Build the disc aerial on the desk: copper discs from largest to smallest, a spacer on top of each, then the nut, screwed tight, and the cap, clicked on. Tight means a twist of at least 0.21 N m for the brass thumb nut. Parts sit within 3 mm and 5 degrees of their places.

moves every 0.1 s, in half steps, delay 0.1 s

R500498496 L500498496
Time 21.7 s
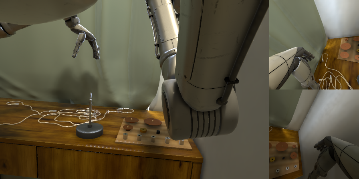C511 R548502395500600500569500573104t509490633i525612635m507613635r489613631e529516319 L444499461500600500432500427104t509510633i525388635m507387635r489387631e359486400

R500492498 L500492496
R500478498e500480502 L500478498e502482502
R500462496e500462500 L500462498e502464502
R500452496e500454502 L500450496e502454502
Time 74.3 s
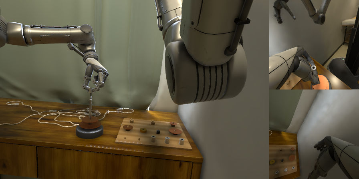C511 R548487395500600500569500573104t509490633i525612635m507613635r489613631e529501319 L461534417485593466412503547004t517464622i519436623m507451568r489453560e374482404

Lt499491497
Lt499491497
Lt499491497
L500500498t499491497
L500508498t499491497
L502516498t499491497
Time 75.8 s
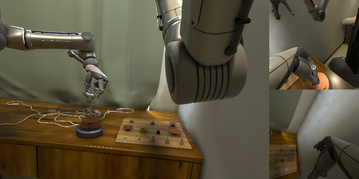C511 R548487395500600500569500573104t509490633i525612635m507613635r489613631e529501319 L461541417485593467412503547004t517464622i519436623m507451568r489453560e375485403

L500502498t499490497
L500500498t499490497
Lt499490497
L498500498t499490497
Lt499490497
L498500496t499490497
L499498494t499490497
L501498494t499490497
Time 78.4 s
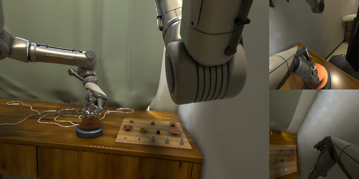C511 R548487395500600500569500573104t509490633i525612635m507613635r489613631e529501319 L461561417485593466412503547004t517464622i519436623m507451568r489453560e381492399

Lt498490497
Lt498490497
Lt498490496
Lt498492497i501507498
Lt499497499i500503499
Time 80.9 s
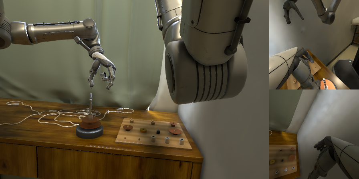C511 R548487395500600500569500573104t509490633i525612635m507613635r489613631e529501319 L473528420490594467405500530042t512490630i516410632m507453580r489457571e378484406

L581502505506462499500
L581508505506464499500
L579514505506464501500
L573520503506462501500
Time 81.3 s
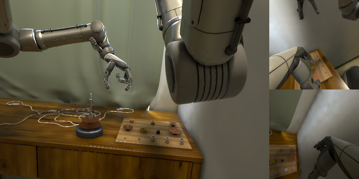C511 R548487395500600500569500573104t509490633i525612635m507613635r489613631e529501319 L491529422498595469400499503041t513488630i516410632m507453580r489457571e388491405

L568524502508462499500e551552467
L568530502508462499500
L573534503508462501500
L577536503508462501500
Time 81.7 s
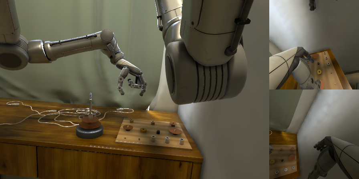C511 R548486395500600500569500573104t509490633i525612635m507613635r489613631e529501319 L506536424505596473403498475041t513488630i516410632m507453580r489457571e400502398

L579536503508462501500
L579536503508462501500
L577538503508462501500
L577538503508462501500
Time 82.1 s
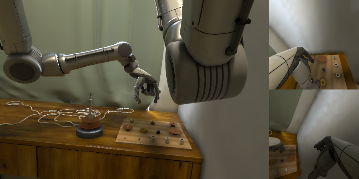C511 R548487395500600500569500573104t509490633i525612635m507613635r489613631e529501319 L523544425511597479414498449041t513488630i516410632m507453580r489457571e417510388

L576536501508464501500
L578536501510462501500
L576536501510462501500e584504470
L564540498508468501500e560492500
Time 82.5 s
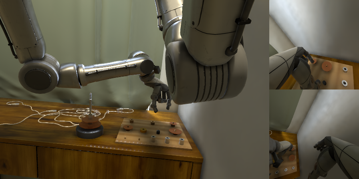C511 R548487395500600500569500573104t509490633i525612635m507613635r489613631e529501319 L540552427514598487432500427041t513488630i516410632m507453580r489457571e436514380

L548542500506474501500e543488514
L528546501504484500500e526488520
L514546499e510488521
L502530498e503492516
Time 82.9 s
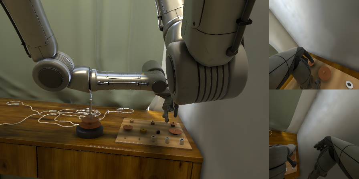C511 R548487395500600500569500573104t509490633i525612635m507613635r489613631e529501319 L548562428515598491441502419041t513488630i516410632m507453580r489457571e441511383

hold
hold
hold
L500498498
hold
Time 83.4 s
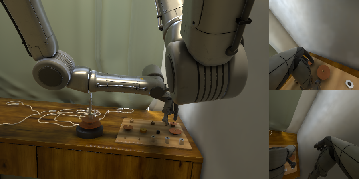C511 R548487395500600500569500573104t509490633i525612635m507613635r489613631e529501319 L548563428516598492441502419041t513488630i516410632m507453580r489457571e441511384

hold
L500500498
hold
L500498498
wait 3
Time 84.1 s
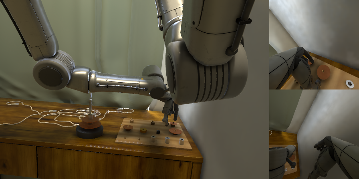C511 R548487395500600500569500573104t509490633i525612635m507613635r489613631e529501319 L548563428516598492441502419041t513488630i516410632m507453580r489457571e441511384

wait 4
L511508489
L522520480e524496502
L522526480e521490512
L515528489e517492508
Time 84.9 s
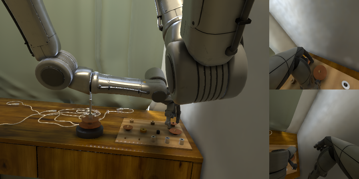C511 R548487395500600500569500573104t509490633i525612635m507613635r489613631e529501319 L551567425515598492441502419041t513488630i516410632m507453580r489457571e444510384

L505528493
L500524496
L498512498
L500502498
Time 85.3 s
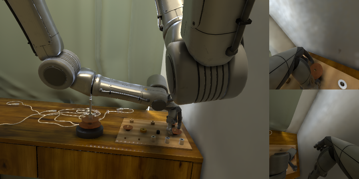C511 R548487395500600500569500573104t509490633i525612635m507613635r489613631e529501319 L552573424515598492441502419041t513488630i516410632m507453580r489457571e445510384

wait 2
Lt500499498i500501498
Lt501496495i500505495
hold
Lt501496495i500504495
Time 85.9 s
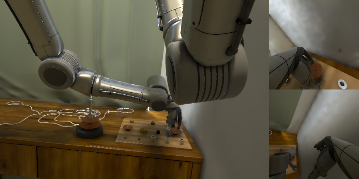C511 R548487395500600500569500573104t509490633i525612635m507613635r489613631e529501319 L552573424516598492441502419034t514484625i516415626m507453580r489457571e445510383

Lt501497496i500504496
Lt501497497i501504497
Li501505499
Lt500498500i500505500
Lt500499501i499500500
Lt500498502i500502499
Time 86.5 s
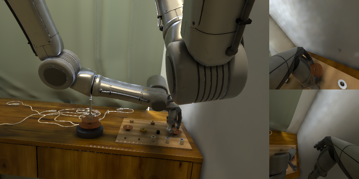C511 R548487395500600500569500573104t509490633i525612635m507613635r489613631e529501319 L552573424516598492441502419030t514482622i517420624m507453580r489457571e445510383

Lt500494501i501506498m500500497r500500497
Lt500492501i501509498
Lt500492500m500500496r500500497
L500494498t500491498i501509498m500500497r500500497
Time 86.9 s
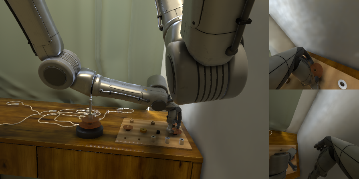C511 R548487395500600500569500573104t509490633i525612635m507613635r489613631e529501319 L552572424516598492441502419028t514481624i517420623m507453577r489457568e445510384

L500486498t500491498m500500497r500500497
L500474498t500493497i501506499m500500497r500500497
L500468498t501491497i501507499m500500497r500499497
L500470498t500496498i500503500m500500497r500499497
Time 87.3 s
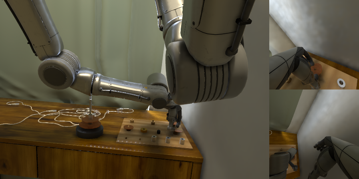C511 R548487395500600500569500573104t509490633i525612635m507613635r489613631e529501319 L552569424516598491441502419015t516473622i518430621m507453573r489457565e444510384

L498482498t500496499i500503500m500499497r500499498
L498492498t499501502i499497503m500500508r500501508
Lt500498501i500500502m500500510r500501509
Lt500497501i500502502
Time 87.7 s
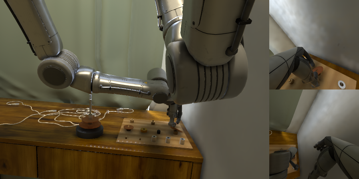C511 R548487395500600500569500573104t509490633i525612635m507613635r489613631e529501319 L552566424516598492441502419010t516469622i518432623m507453575r489457567e444510385

Lt501495500i501504500
Lt501495500i501505500
Lt501495500i501505500
Lt501495500i500505500
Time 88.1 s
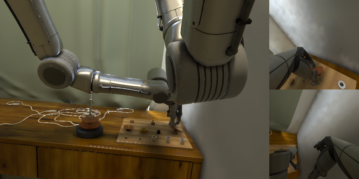C511 R548487395500600500569500573104t509490633i525612635m507613635r489613631e529501319 L552566424516598492441502419003t517464622i519436624m507453580r489457571e444510385

Lt501495500i500505500
Lt501495500i500505500
L500498498t500502500i500497500
L504498502502502504500t499507500i499492500
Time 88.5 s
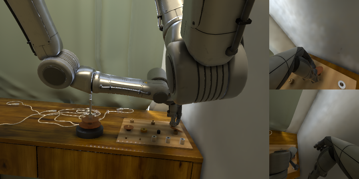C511 R548487395500600500569500573104t509490633i525612635m507613635r489613631e529501319 L552566424516598492441502419000t518458622i519442624m507453580r489457571e444510385

L506498503507506507500t498510500i498488500
L509498505507508507500t498511500i498489500
L509500505507506509500t498511500i498489500
L509502505507506509500t498511500i499489500
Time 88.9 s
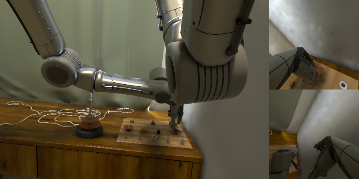C511 R548487395500600500569500573104t509490633i525612635m507613635r489613631e529501319 L553566426510599495438502422013t516470622i518429624m507453580r489457571e447508387

L508504503507506507500t499509500i499491500
L504510502
L502512500502502502500
L500512498
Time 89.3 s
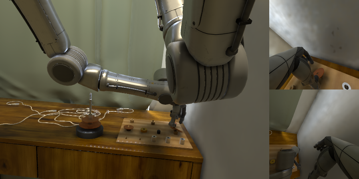C511 R548487395500600500569500573104t509490633i525612635m507613635r489613631e529501319 L555568427505600498435502424028t515480622i516418624m507453580r489457571e450507387

L500512498
L498510496
L497506494
L495502494
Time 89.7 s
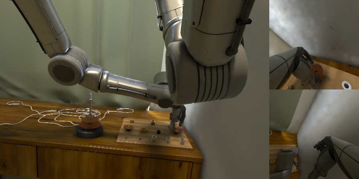C511 R548487395500600500569500573104t509490633i525612635m507613635r489613631e529501319 L555571427505600498435502424029t515480622i516418624m507453580r489457571e451507386

L495500494
L495498494
L495498492
hold
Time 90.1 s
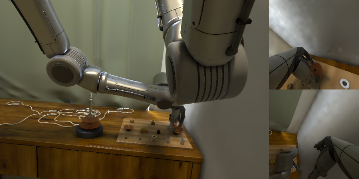C511 R548487395500600500569500573104t509490633i525612635m507613635r489613631e529501319 L554571426505600499435502424029t515480622i516418624m507453580r489457571e449508386

L497496494t500502501i500498501
L496484496t499505504i500495504
L492472501498498498500t498508508i500493507
L483468508493494493500t498508507i500494506
